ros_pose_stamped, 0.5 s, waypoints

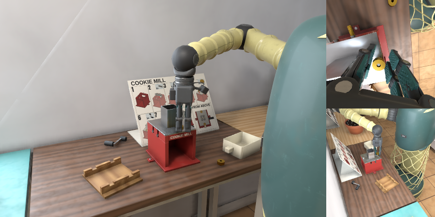R 485 -107 158, 0 0 -100, -47 88 0, 32. Base. Camera 116 598 469, 52 -80 -30, -84 -54 -1
pose: {position: {x: 0.4851, y: -0.1065, z: 0.1576}, orientation: {x: -0.244, y: 0.970, z: 0.001, w: 0.002}}
gripper: {position: 0.0316}
base: {forward: 0.0000, left: 0.0000, turn_left: 0.000}

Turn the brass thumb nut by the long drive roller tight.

pose: {position: {x: 0.4886, y: -0.1114, z: 0.1576}, orientation: {x: -0.453, y: 0.892, z: -0.001, w: 0.003}}
gripper: {position: 0.0226}
